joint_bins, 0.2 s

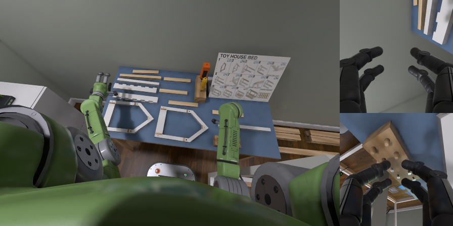R joints 3 -33 52 80 31 -135 70, 342 -291 81, -16 -30 -94, 89 -46 0, 17, tips 18 -17 147, 18 16 147, -18 16 147, -18 -17 147. L joints 39 -36 88 22 90 -32 -93, 578 458 190, 93 18 -31, -33 14 -93, 45, tips 18 30 147, 18 -31 147, -18 -31 147, -18 30 147. Torso joints 771. Base. Camera 92 9 837, 44 6 -90, 13 -99 0

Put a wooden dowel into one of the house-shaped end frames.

128 128 128 128 128 128 128 35 128 128 128 128 128 128 128 128 128 128 128 128 128 128 128 128 128 128 128 92 128 128 128 128 128 128 128 128 128 128 128 128 128 128 128 128
